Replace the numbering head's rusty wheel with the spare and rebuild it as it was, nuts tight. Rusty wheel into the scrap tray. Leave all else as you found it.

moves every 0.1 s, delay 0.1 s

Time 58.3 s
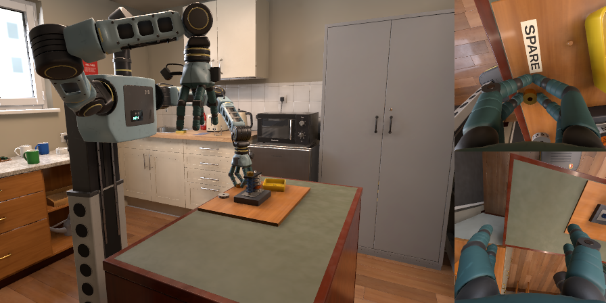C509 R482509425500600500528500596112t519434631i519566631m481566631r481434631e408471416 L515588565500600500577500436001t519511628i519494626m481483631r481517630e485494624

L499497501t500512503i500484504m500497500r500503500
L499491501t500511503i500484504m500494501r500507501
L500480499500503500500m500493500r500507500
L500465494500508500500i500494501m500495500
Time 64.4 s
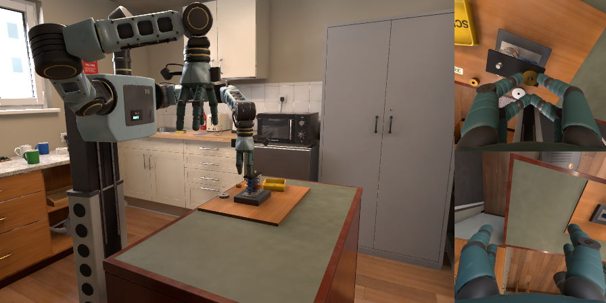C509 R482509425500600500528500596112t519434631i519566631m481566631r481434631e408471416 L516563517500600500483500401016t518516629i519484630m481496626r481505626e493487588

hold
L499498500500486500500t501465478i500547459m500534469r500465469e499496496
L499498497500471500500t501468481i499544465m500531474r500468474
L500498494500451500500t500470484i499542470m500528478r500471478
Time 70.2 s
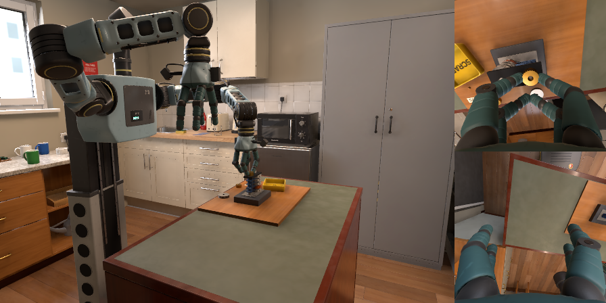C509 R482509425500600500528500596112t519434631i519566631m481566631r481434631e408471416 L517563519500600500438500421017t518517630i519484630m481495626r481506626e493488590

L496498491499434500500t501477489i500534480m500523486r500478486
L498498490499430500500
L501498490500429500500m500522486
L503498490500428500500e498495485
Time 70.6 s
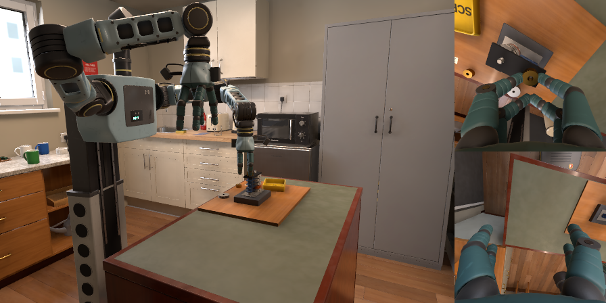C509 R482509425500600500528500596112t519434631i519566631m481566631r481434631e408471416 L515563516500600500508500400017t519516629i519484630m481495626r481505626e493487587

L505498492500428500500
L507498493500428499500
L509498495500429499500
L510498497500429499500
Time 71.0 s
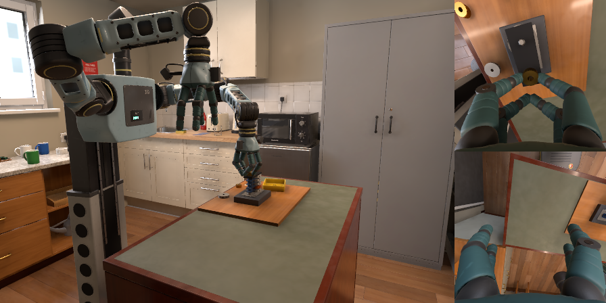C509 R482509425500600500528500596112t519434631i519566631m481566631r481434631e408471416 L518563512500600500586500448017t519516629i519484630m481495626r481505626e492486582

L511498499500429499500
L511498502500429500500
L510498504500429500500
L509498506500428500500
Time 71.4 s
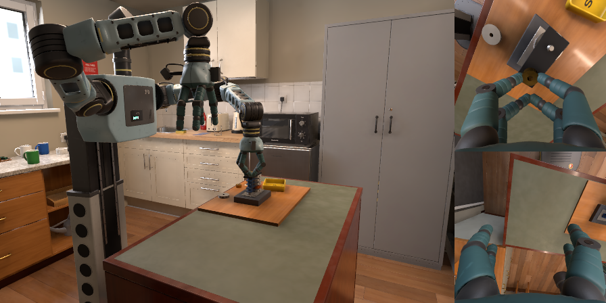C509 R482509425500600500528500596112t519434631i519566631m481566631r481434631e408471416 L521562512500600500598500518017t519516629i519484630m481495626r481505626e492486580

L508498509500428499500
L507498510500429499500e499492499
L504498512500429500500t499478490i501535479m500522485e499490500
L502498512500433500500e499491501
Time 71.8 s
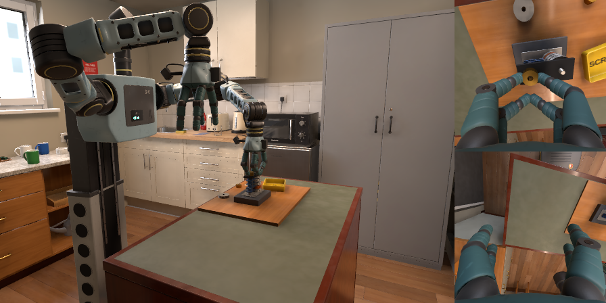C509 R482509425500600500528500596112t519434631i519566631m481566631r481434631e407471416 L524562514500600500552500585017t519516629i519484630m481495626r481505626e491484580

L501499509500452500500
L500499506501474500500
hold
hold
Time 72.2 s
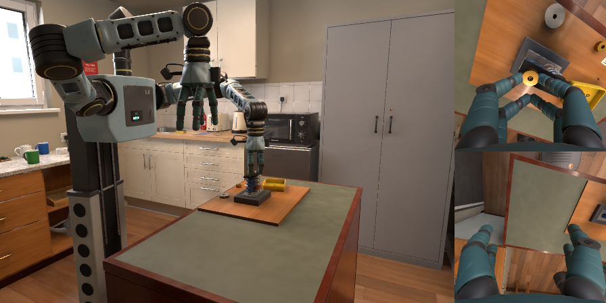C509 R482509425500600500528500596112t519434631i519566631m481566631r481434631e407471416 L525562516500600500502500600017t518516630i519484630m481495626r481505626e491481581

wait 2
L499498501500501500500t500488496i500519492m500512494r500488494
L499497501500504500500t500501500i500501500m500501500r500501500
L499497499500515500500t500502500i500498500m500498500r500502500
L498497497500528500500t500504500i500496500m500496500r500504500
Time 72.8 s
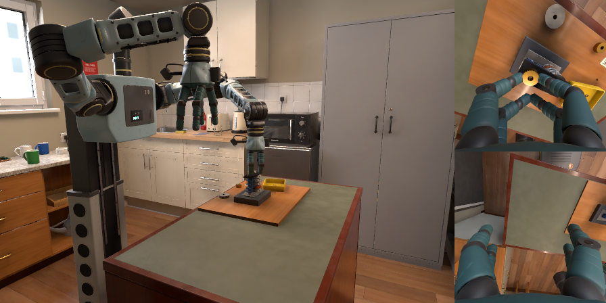C509 R482509425500600500528500596112t519434631i519566631m481566631r481434631e408471416 L525562516500600500504500600019t518518630i519483631m481495627r481507627e491481580

L496498494500545500500i500497500m500496500r500503500
L495499493500558500500t500503500
L493500492500567500500t500499500
L492500494500570500500t500499500i500499500m500493502r500506502
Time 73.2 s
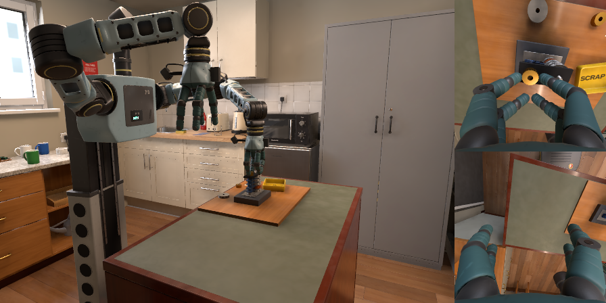C509 R482509425500600500528500596112t519434631i519566631m481566631r481434631e408471416 L524562514500600500545500589026t518521630i519479631m481491627r481510627e491483580

L490500495500570500500t500501501i500498500m500490503r500509503
L489499497500570500500m500489503r500510503
L488499499500570500500i500498500m500491502r500508502
L487499502500570500500t501501500r500506501
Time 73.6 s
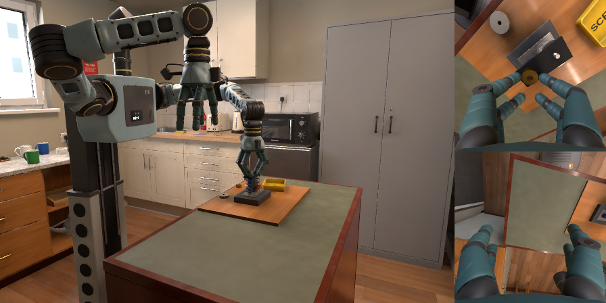C509 R482509425500600500528500596112t519434631i519566631m481566631r481434631e408471416 L521562512500600500598500518028t518522631i519478631m481482630r481518630e492485580

L488500504500570500500t501501500r500504501
L489500506500570501500m500498501e501501507
L490500508500571500500
L492499510500571500500
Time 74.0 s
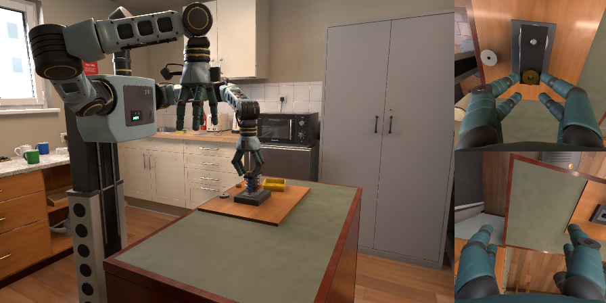C509 R482509425500600500528500596112t519434631i519566631m481566631r481434631e408471416 L518562512500600500586500449030t519523631i519477631m481478631r481523631e492486582

L494499511500571500500
L496499512500570500500
L498499512500570500500
L500500513500570500500
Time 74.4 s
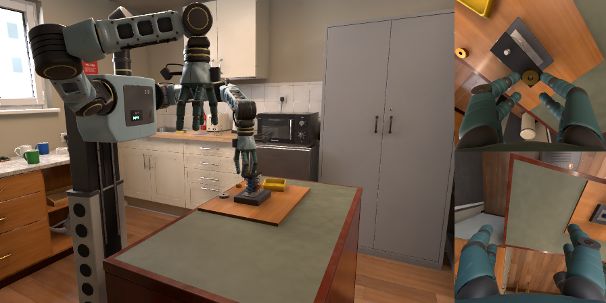C509 R482509425500600500528500596112t519434631i519566631m481566631r481434631e408471416 L516562515500600500520500402030t519523631i519477631m481477631r481523631e493486586

L502501512500570500500
L504502511500567501500
L503502507500548500500
hold
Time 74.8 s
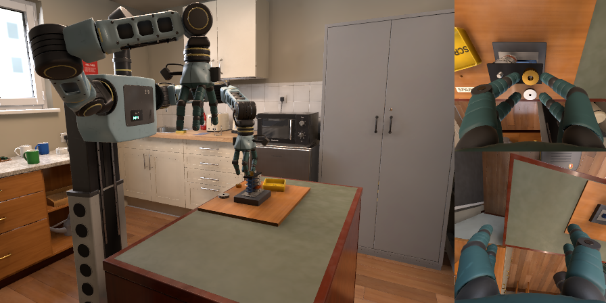C509 R482509425500600500528500596112t519434631i519566631m481566631r481434631e408471416 L516562519500600500442500418030t519523631i519477631m481477631r481523631e493488590

L500500502500508500500
hold
hold
hold
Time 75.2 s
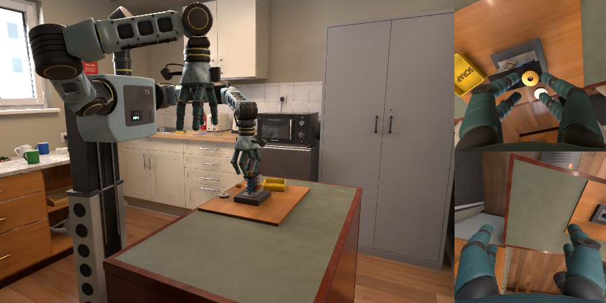C509 R482509425500600500528500596112t519434631i519566631m481566631r481434631e408471416 L517562520500600500426500433030t519523631i519477631m481477631r481523631e493489591

Lt500488500i500511500m500513500r500489500
L498499502500499500500
L498499502500498500500i500511500r500489500e500498498
L499499502500496500500t500496497i500508496m500507496r500494497e500497497
L498500501500488500500t500487492i500522488m500517489r500483490
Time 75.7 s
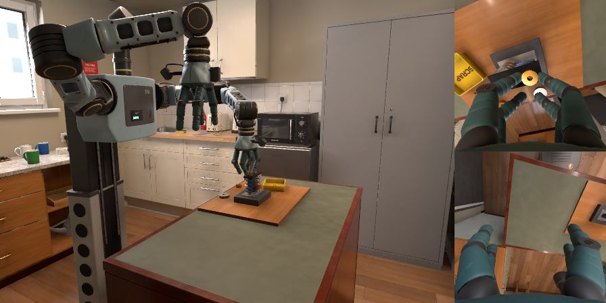C509 R482509425500600500528500596112t519434631i519566631m481566631r481434631e408471416 L517562520500600500426500432019t519517632i519482632m481488632r481514631e493489591

L497500499500478500500t500478487i500534479m500527481r500473482
L496499496500460500500
L495498493500445499500t500475488i500534480m500522485r500477486
L496498491500434499500m500522486
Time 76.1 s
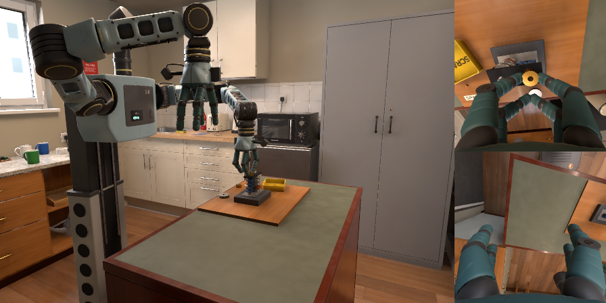C509 R482509425500600500528500596112t519434631i519566631m481566631r481434631e408471416 L516563519499600500443500418017t519517630i519484630m481496626r481506626e493488590

L498498490500430499500r500478486
L500498490499428500500e499496485
L502498491499428500500
L505498492500428499500
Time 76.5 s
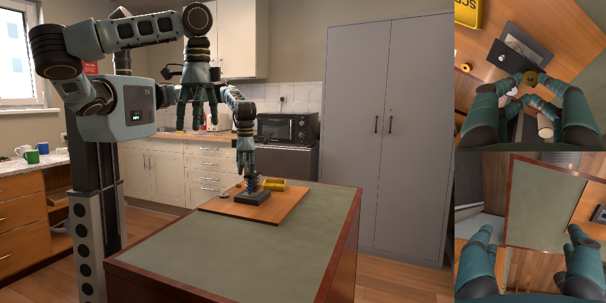C509 R482509425500600500528500596112t519434631i519566631m481566631r481434631e408471416 L516563515500600501518501402017t519516630i519484630m481496626r481506626e493487586

L506498493500429499500
L508498495500429499500
L509498497500429499500
L510498499500428500500
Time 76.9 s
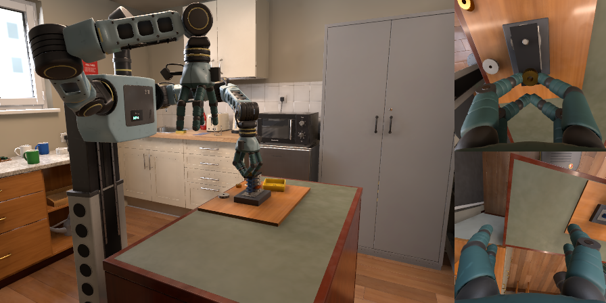C509 R482509425500600500528500596112t519434631i519566631m481566631r481434631e408471416 L518563512500600500585500448017t519516630i519484630m481496626r481506626e492486582

L510498501500428500500
L510498504500428500500
L509498506500429499500e498493496
L508498508500429499500
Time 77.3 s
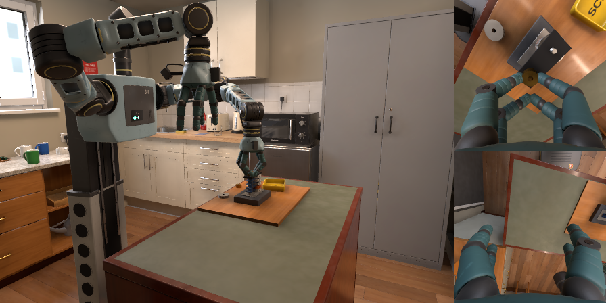C509 R482509425500600500528500596112t519434631i519566631m481566631r481434631e407471416 L522562512499600500596501529017t519516630i519484630m481496626r481506626e492486580

L506498510500429499500
L504498511500428500500
L503498512500432500500
L501498509500452500500
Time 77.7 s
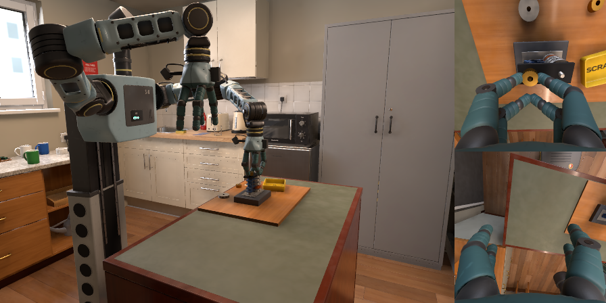C509 R482509425500600500528500596112t519434631i519566631m481566631r481434631e407471416 L524562514500600500543500590017t519516630i519484630m481496626r481506626e491483580

L499498506500474500500
L499498503
hold
hold
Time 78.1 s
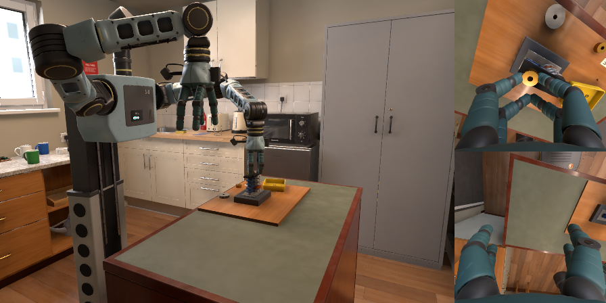C509 R482509425500600500528500596112t519434631i519566631m481566631r481434631e407471416 L525562516500600500501500600017t519516630i519484630m481496626r481506626e491481581

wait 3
L499497501
Lt500477489i500535479
hold
hold
L499497501500501500500t500488496i500519492m500512494r500488494
L499496501500504500500t500499500i500499500m500499500r500499500
L498496499500515500500t500502500i500498500m500498500r500502500
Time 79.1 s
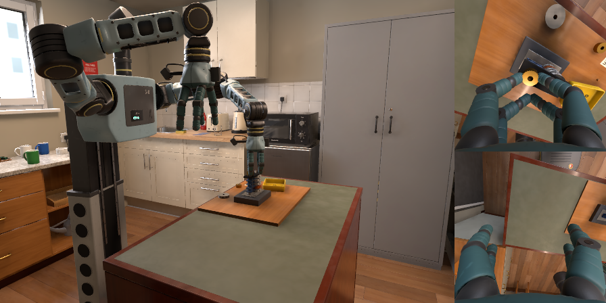C509 R482509425500600500528500596112t519434631i519566631m481566631r481434631e407471416 L525562516500600500503500600018t519517631i519483631m481495627r481506627e491481581

L498497497500528500500t500504500i500496500m500496500r500504500
L496498494500545501500t500505499i500495499m500491501r500509501
L495500492500558501500t500506500i500495500m500488503r500511503
L493500492500566500500t500503500i500497500m500488503r500511503
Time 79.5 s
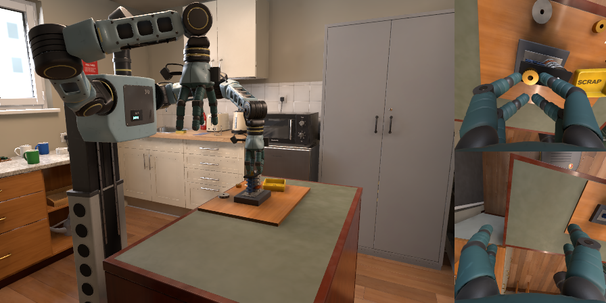C509 R482509425500600500528500596112t519434631i519566631m481566631r481434631e407471416 L524561515500600500537500593027t519521630i519479630m481489627r481512628e491482580

L492500494500569500500t500501501m500491503r500509503
L490500496500570500500m500494502
L489499497500571500500m500496501r500504501
L488499499500571500500
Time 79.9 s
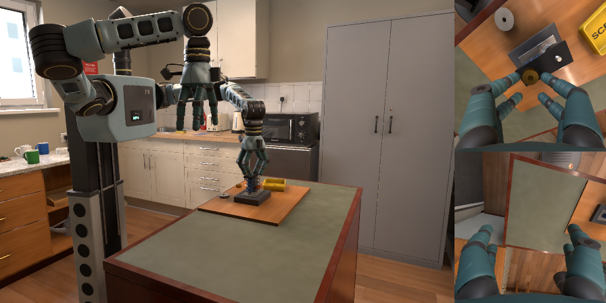C509 R482509425500600500528500596112t519434631i519566631m481566631r481434631e408471416 L522561512500600500593500538031t519524631i519477631m481479631r481521631e491485579

L487499501499571500500
L488500504499570500500e501500507
L489499506500570500500
L490499508500570500500
